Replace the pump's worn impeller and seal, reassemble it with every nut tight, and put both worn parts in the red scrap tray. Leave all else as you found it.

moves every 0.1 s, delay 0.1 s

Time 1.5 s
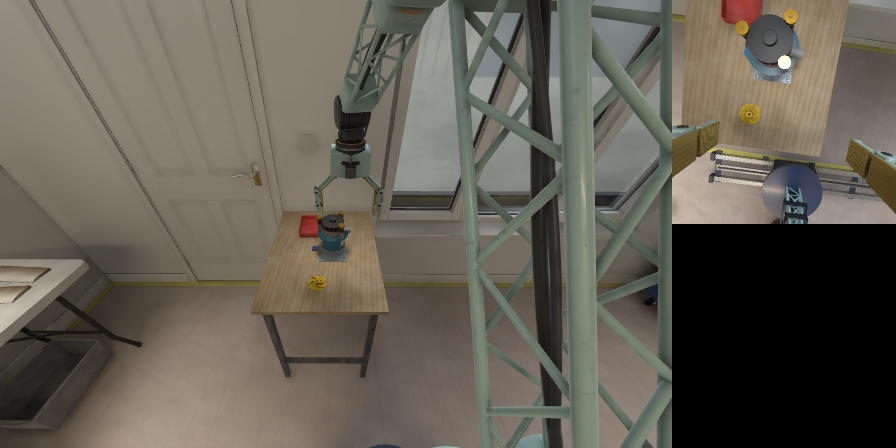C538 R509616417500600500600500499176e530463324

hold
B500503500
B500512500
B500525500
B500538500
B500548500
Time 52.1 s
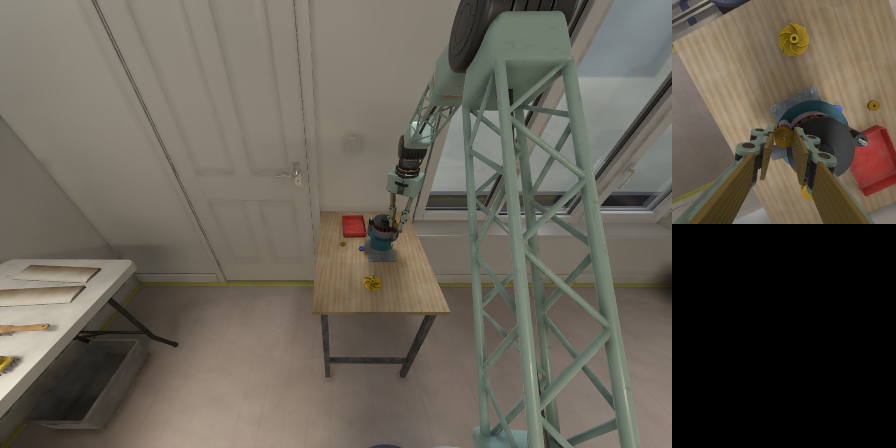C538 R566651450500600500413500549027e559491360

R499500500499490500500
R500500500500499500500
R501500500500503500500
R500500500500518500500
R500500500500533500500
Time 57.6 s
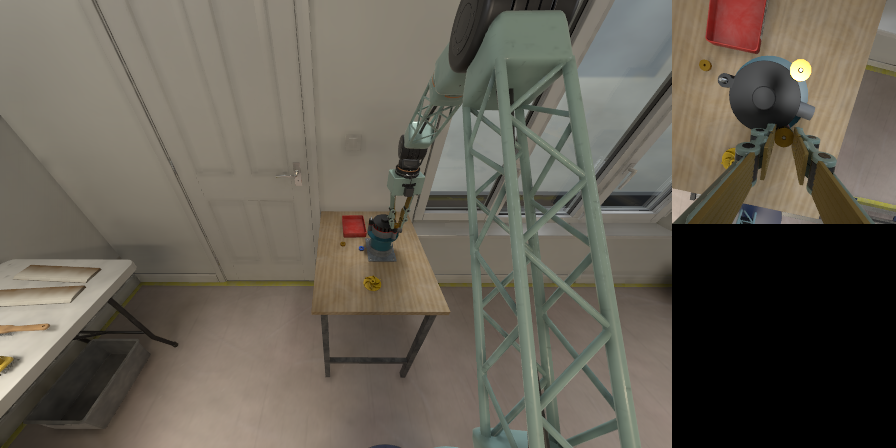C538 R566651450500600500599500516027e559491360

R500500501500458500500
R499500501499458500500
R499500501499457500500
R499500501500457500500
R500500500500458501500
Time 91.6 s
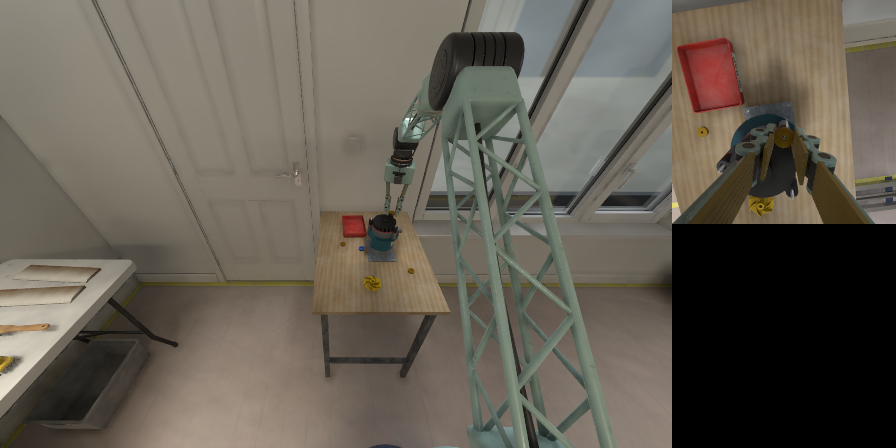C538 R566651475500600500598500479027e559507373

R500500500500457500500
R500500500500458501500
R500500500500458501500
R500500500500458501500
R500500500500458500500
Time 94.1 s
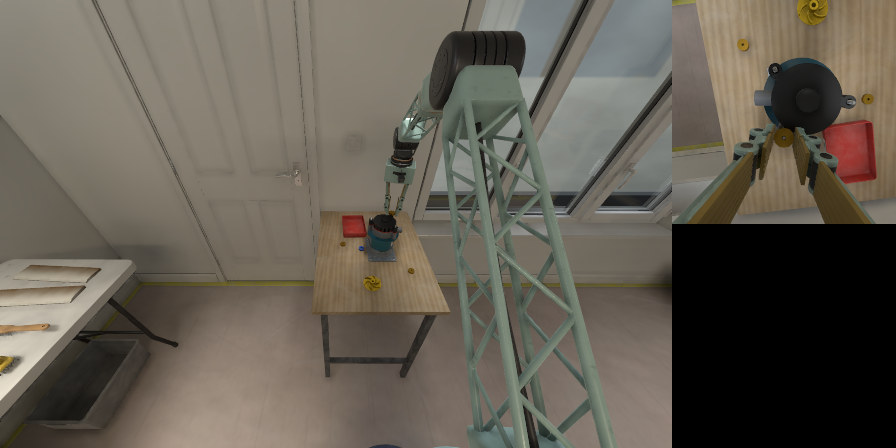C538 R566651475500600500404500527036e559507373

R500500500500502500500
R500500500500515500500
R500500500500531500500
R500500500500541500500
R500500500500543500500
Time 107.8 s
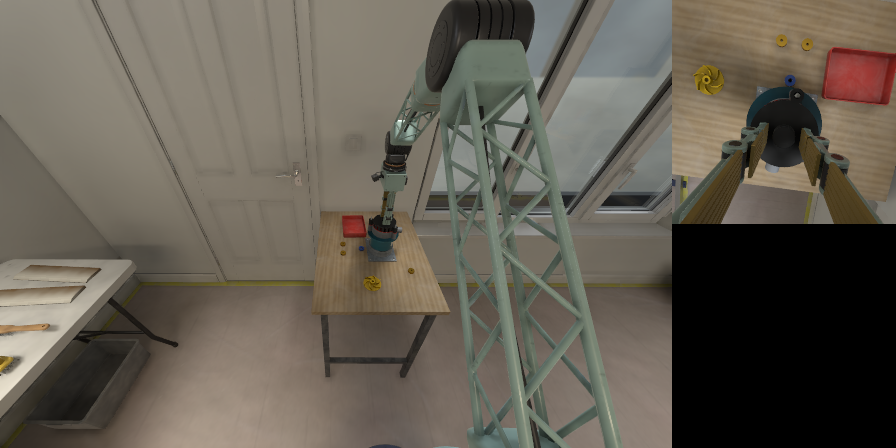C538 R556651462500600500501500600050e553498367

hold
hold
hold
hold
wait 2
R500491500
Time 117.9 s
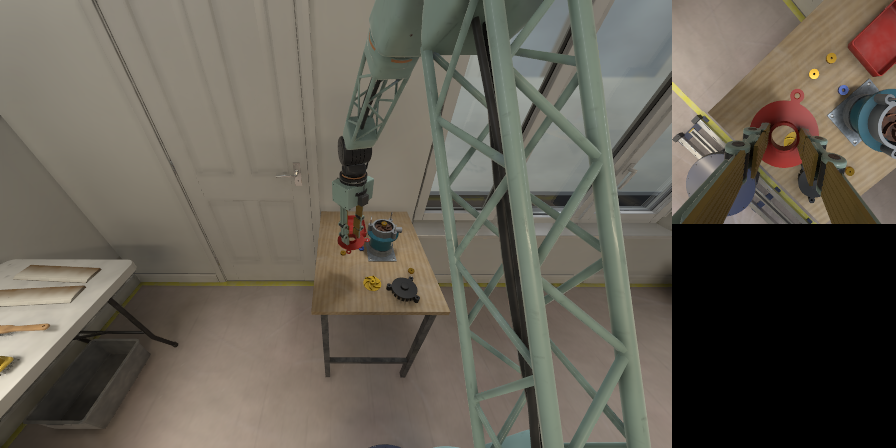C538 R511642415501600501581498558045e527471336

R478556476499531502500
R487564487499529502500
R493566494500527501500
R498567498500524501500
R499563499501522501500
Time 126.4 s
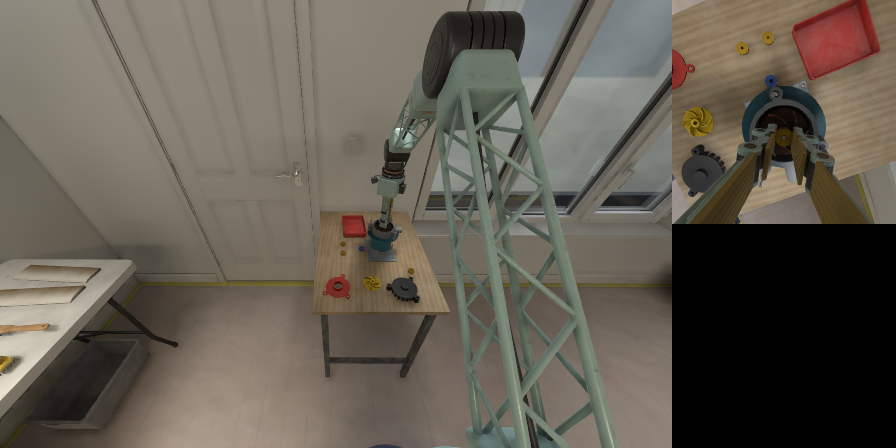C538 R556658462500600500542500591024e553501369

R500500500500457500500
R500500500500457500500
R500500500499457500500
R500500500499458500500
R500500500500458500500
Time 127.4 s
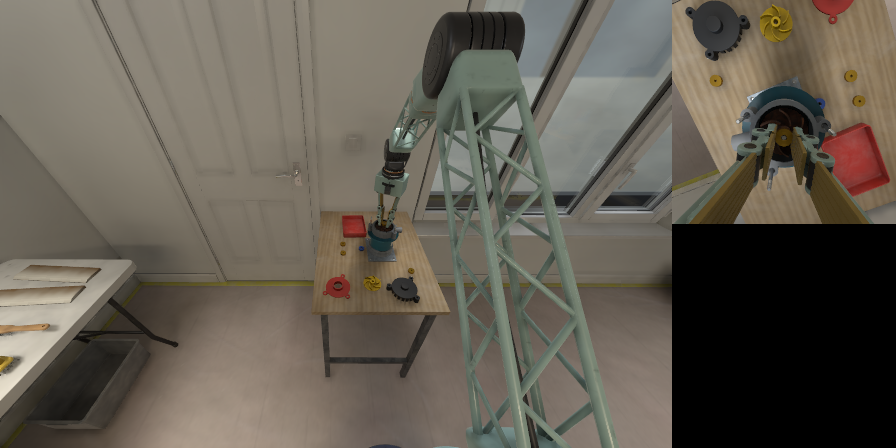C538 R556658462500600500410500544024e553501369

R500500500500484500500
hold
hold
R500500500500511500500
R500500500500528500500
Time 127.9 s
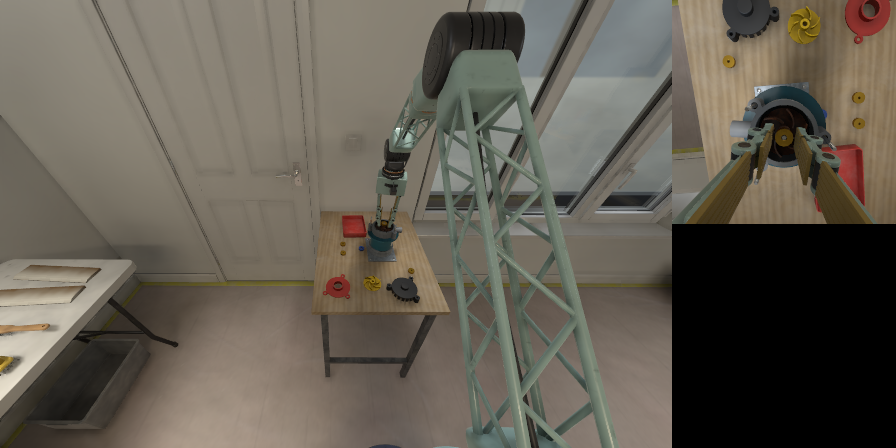C538 R556658462500600500403500524034e553501369

R500500500500539500500
R500500500500542500500
R500500500500542500500
R500500500500543500500
R500500500500543500500
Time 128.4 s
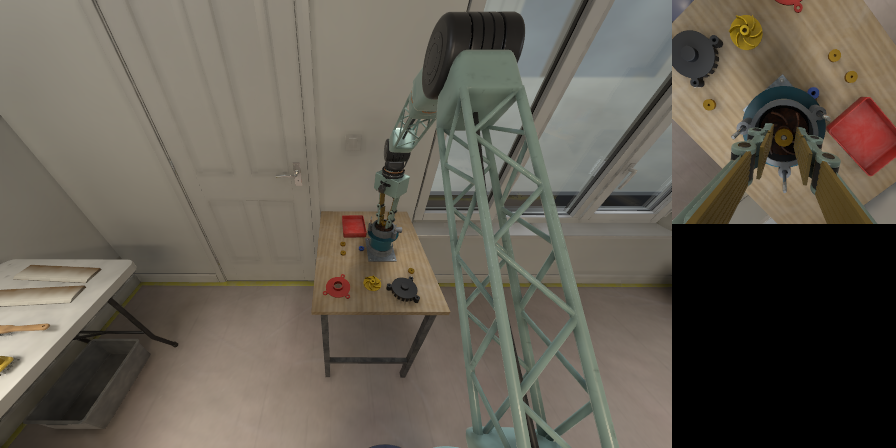C538 R556658462500600500441500581034e553501369

R500500500500542500500
R500500500500542500500
R500500500500542500500
R500500500500542500500
R500500500500542500500
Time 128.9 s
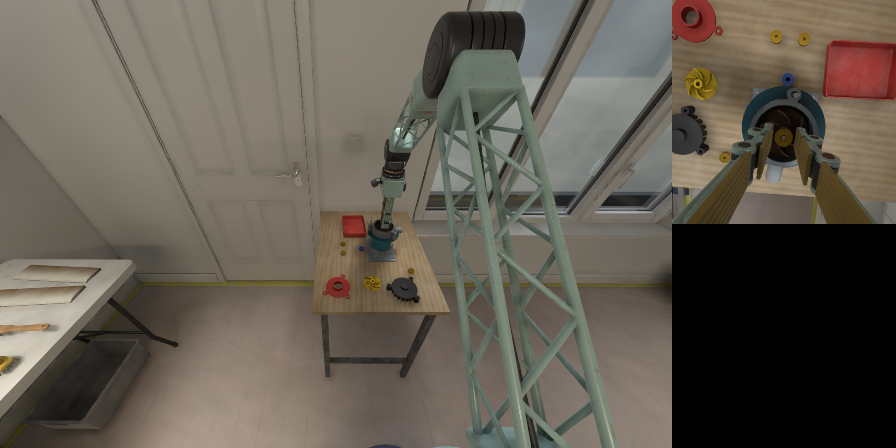C538 R556658462500600500514500599034e553501369

R500500500500542500500
R500500500500542500500
R500500500499542500500
R500500500499542500500
R500500500500542500500
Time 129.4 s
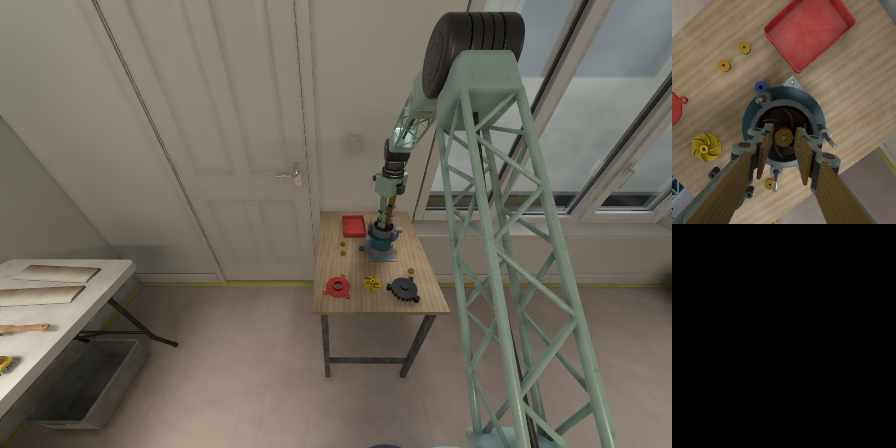C538 R556658463500600500579500562034e553501369

R500500500500543500500
R500500500500543500500
R500501500500542500500
R500500500500542500500
R500499500500542500500
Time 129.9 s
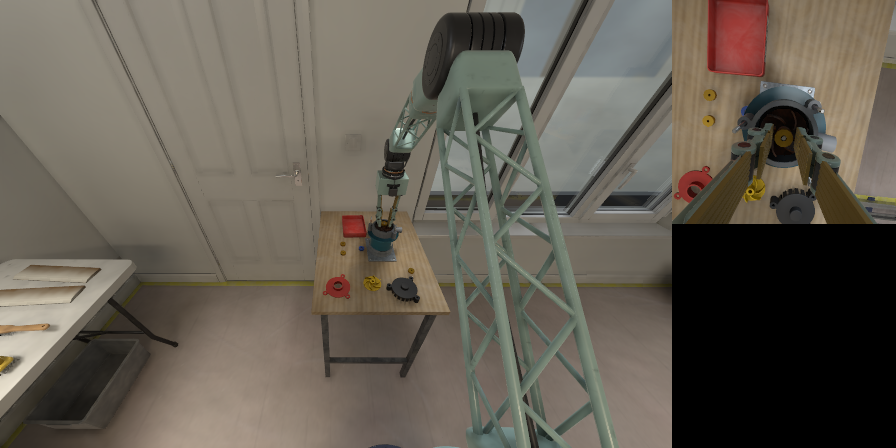C538 R556658462500600500599500490034e553502369

R500500500500542500500
R500500500500542500500
R500500500500542500500
R500500500500542500500
R500500500500542500500
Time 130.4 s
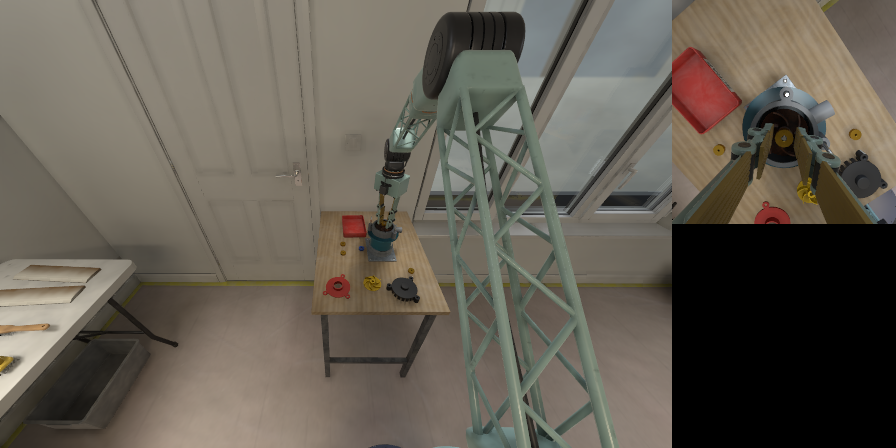C538 R556658462500600500565500424034e553501369

R500500500500542500500
R500500500500542500500
R500500500500542500500
R500500500500541500500
R500500500500528500500
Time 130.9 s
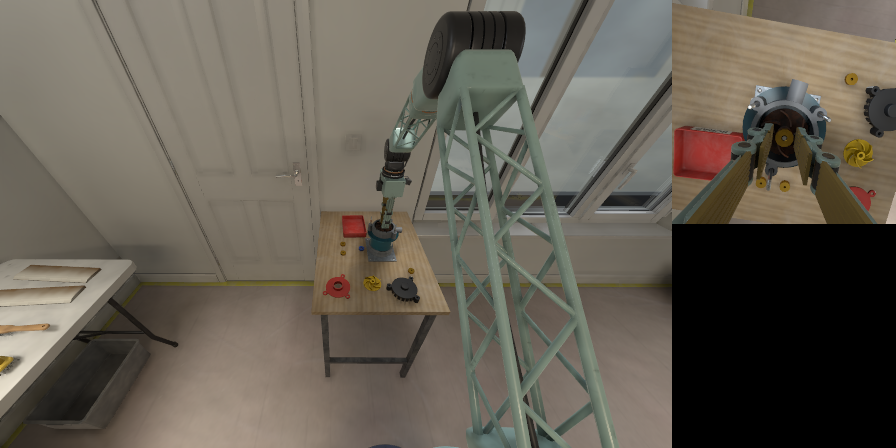C538 R556658463500600500494500400034e553501369

R500500500500512500500
R500500500
hold
R500500500500500500481
hold
R500500500
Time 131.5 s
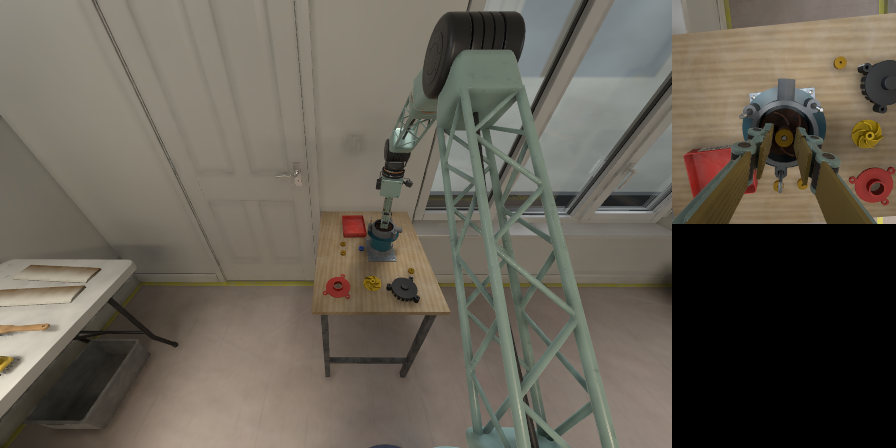C538 R556658463500600500476500403034e553501369

hold
hold
hold
R500500500500498500500
R500500500500486500500
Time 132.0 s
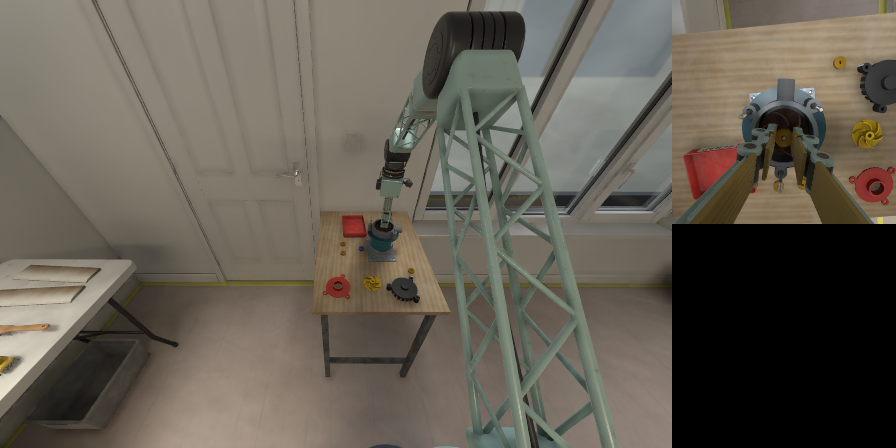C538 R556658462500600500476500403024e553501369

R500500500500470500500
R500499500500460500500
R500499500500458500500
R500499500500458500500
R500499500500458500500
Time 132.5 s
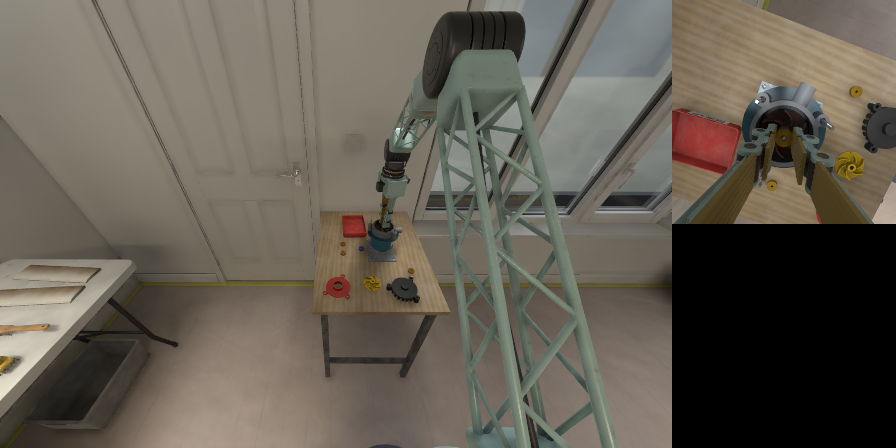C538 R556658462500600500527500404024e553501369

R500499500500458500500
R500499500500458500500
R500499500500458500500
R500499500500458500500
R500500500500457500500
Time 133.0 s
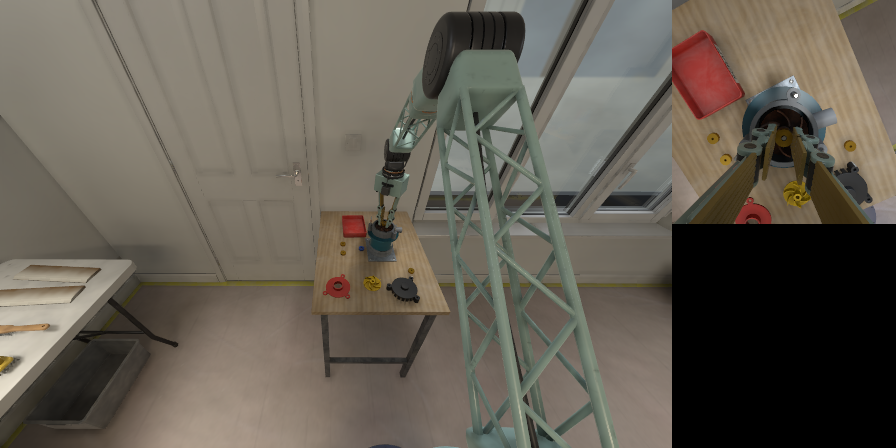C538 R556658462500600500586500449024e553501369

R500500500500457500500
R500500500500458500500
R500500500500458500500
R500500500500458500500
R500500500500458500500
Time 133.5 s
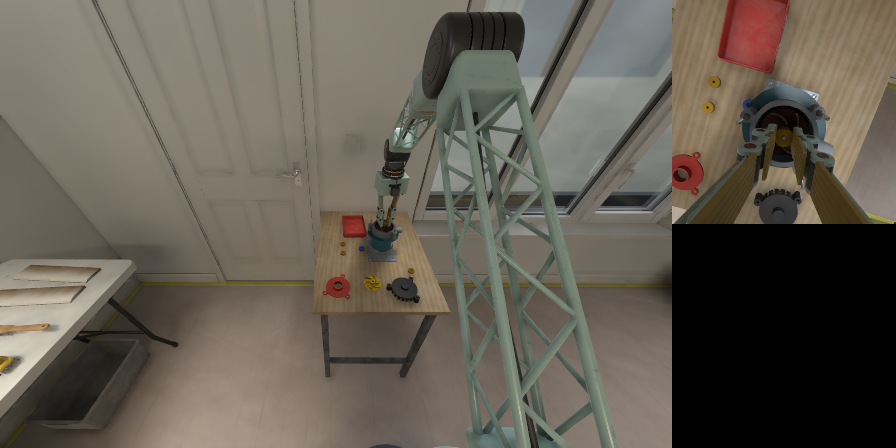C538 R556658462500600500597500523024e553501369

R500500500500458500500
R500500500500458500500
R500499500500458500500
R500499500500458500500
R500499500500457500500
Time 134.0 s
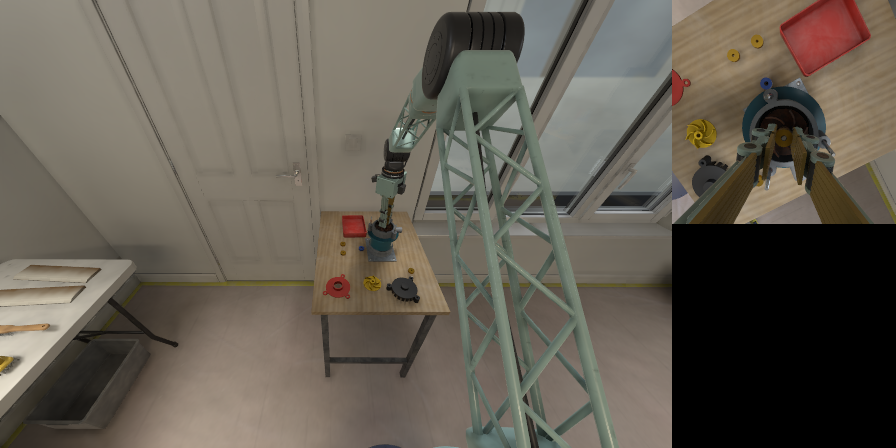C538 R556658462500600500555500584024e553501369

R500499500500458500500
R500499500500458500500
R500499500500458500500
R500499500500458500500
R500499500500458500500
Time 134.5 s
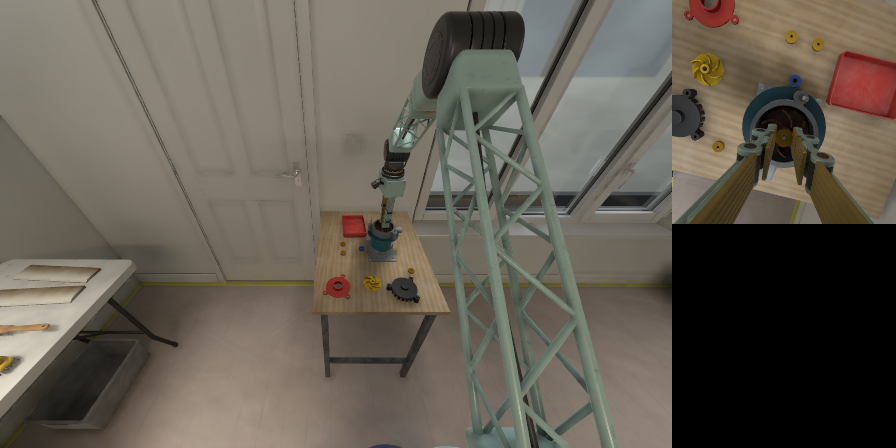C538 R556658462500600500481500598024e553501369

R500499500500457500500
R500499500500458500500
R500499500500458500500
R500499500500458500500
R500500501500460500510
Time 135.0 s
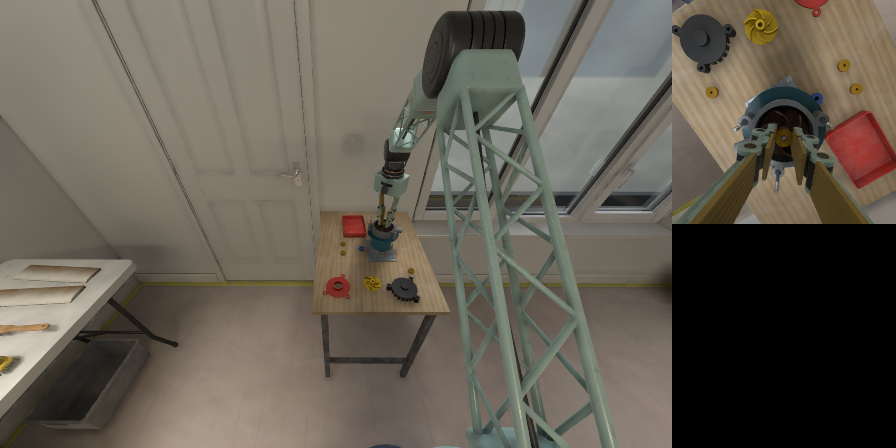C538 R556658462500600500419500558024e553501369

R500500501500474500500
hold
hold
R500500499500504500500
R500500499500517500500
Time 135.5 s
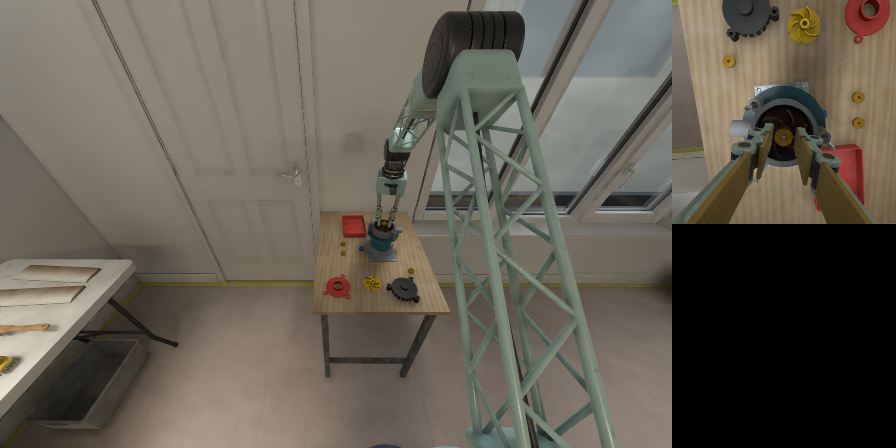C538 R556658463500600500403500523034e553501369

R500500500500532500500
R500500500500541500500
R500500500500543500500
R500500500500543500500
R500500500500542500500
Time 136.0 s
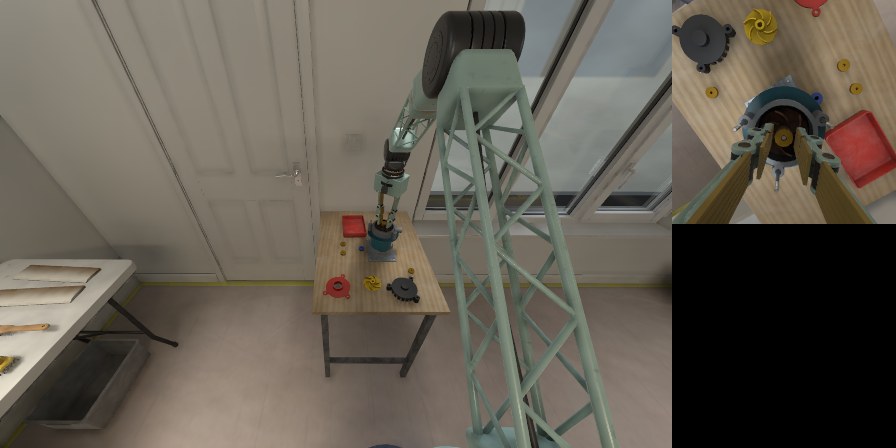C538 R556658462500600500429500570034e553501369

R500500500500542500500
R500500500500542500500
R500500500500542500500
R500500500500542500500
R500500500500542500500
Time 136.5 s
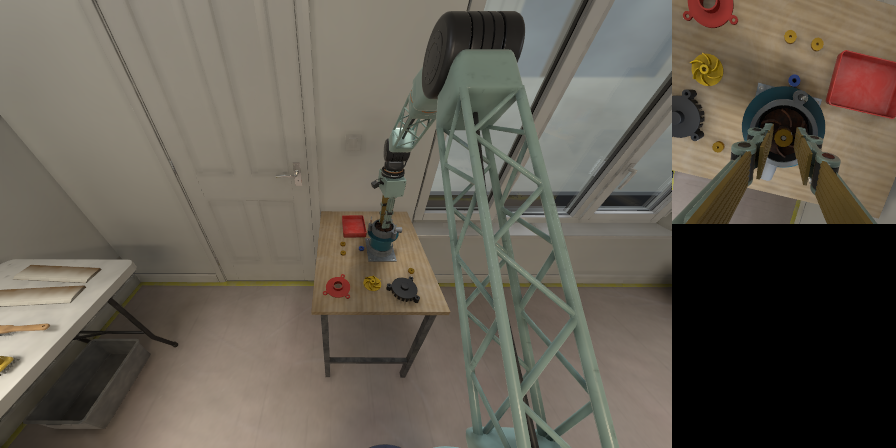C538 R556658462500600500497500600034e553501369

R500500500500543500500
R500500500500543500500
R500499500500542500500
R500500500500542500500
R500501500500542500500
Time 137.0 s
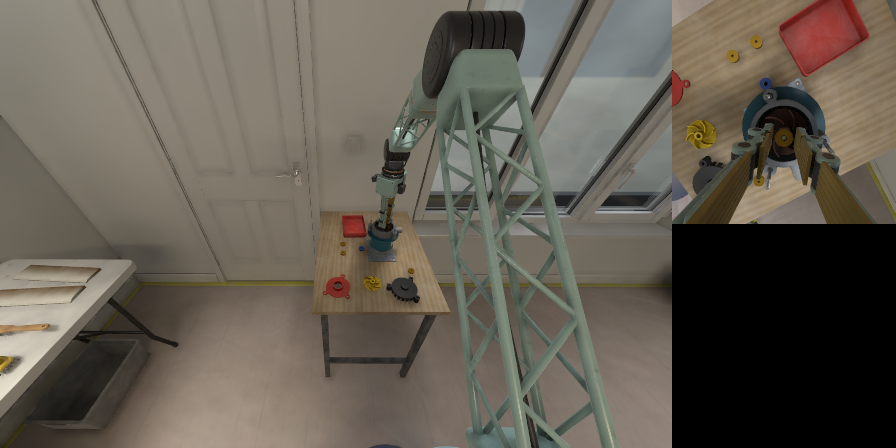C538 R556658463500600500567500574034e553501369

R500500500500542500500
R500500500500542500500
R500500500500542500500
R500500500500542500500
R500500500500542500500
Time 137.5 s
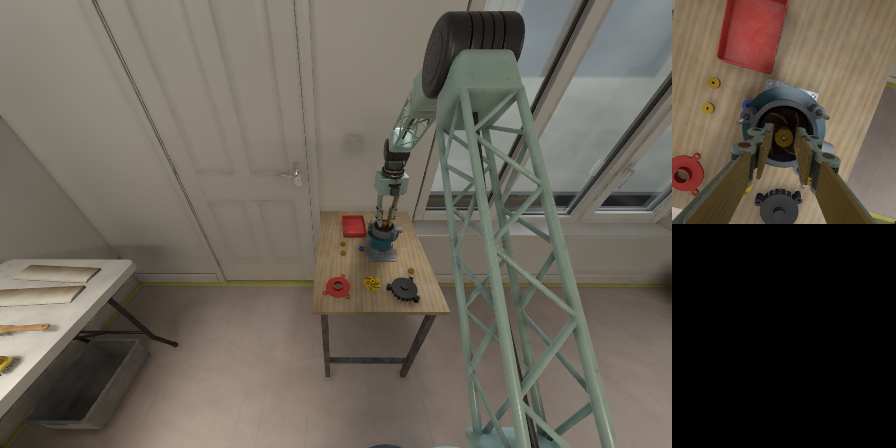C538 R556658462500600500600500507034e553501369

R500500500500542500500
R500500500500542500500
R500500500500542500500
R500500500500542500500
R500500500500542500500
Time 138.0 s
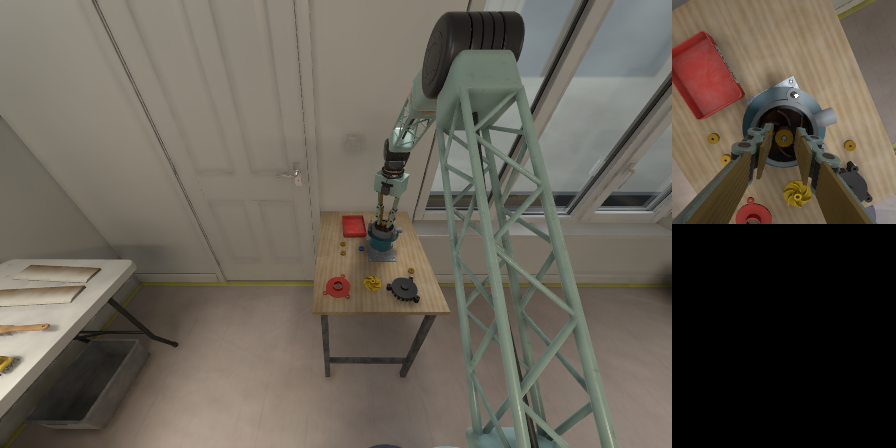C538 R556658462500600500577500436034e553501369

R500500500500543500500
R500500500500543500500
R500500500500542500500
R500500500500542500500
R500500500500537500481
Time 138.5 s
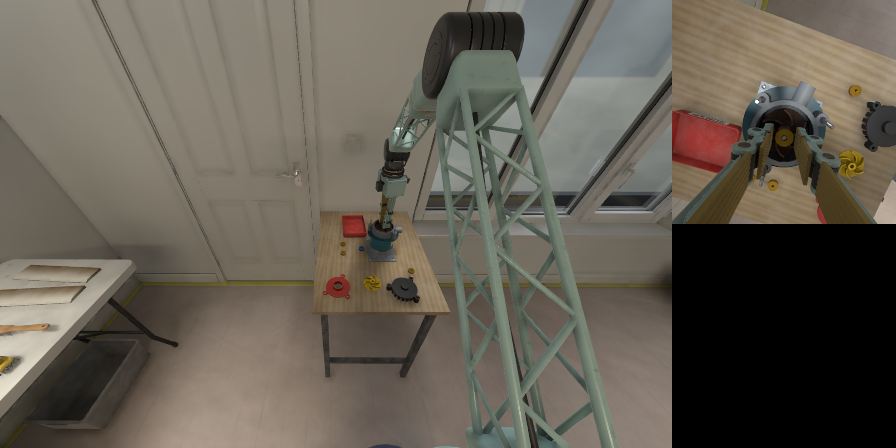C538 R556658462500600500511500401034e553501369

R500500500500522500500
hold
hold
hold
hold
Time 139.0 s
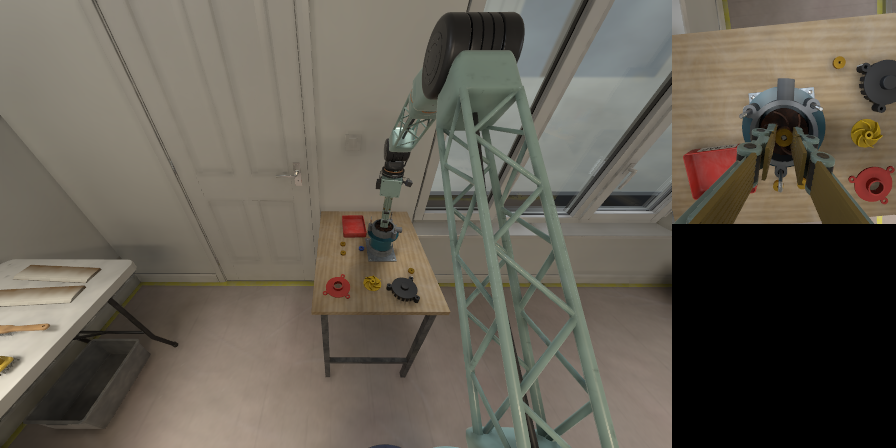C538 R556658462500600500476500403024e553501369

R500500500500495500500
R500500500500480500500
R500500500500465500500
R500500500500458500500
R500500500500457500500
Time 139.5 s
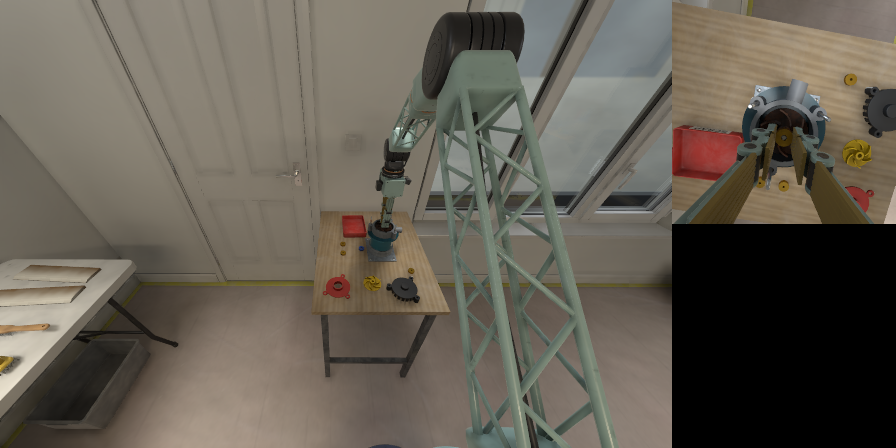C538 R556658462500600500510500401024e553501369

R500500500500458500500
R500500500500458500500
R500500500500458501500
R500500500500458501500
R500500500500458500500
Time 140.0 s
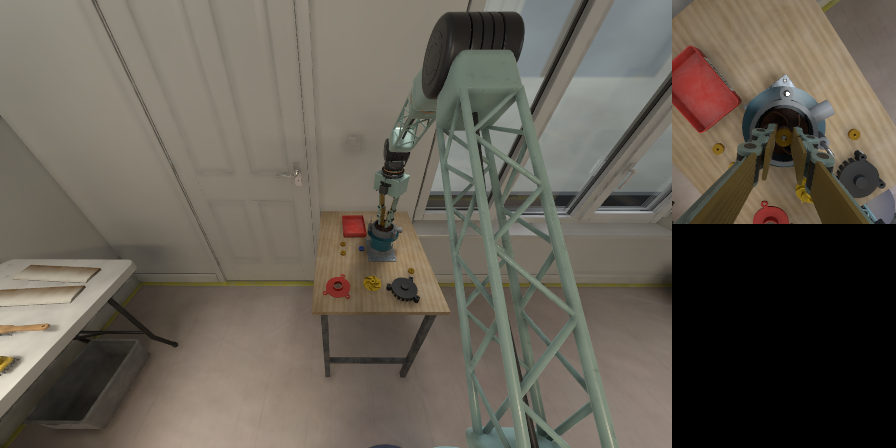C538 R556658462500600500576500435024e553501369

R500500500501458500500
R500500500500457500500
R500500500500457500500
R500500501500458500500
R500500500500458500500
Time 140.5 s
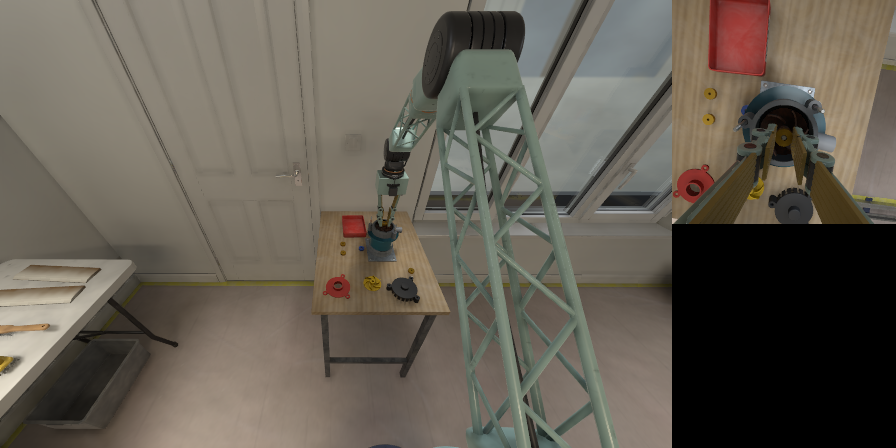C538 R556658462500600500600500506024e553501369

R500500501500458500500
R500500500500458500500
R500500501500458500500
R500500500500458500500
R500500500500458500500
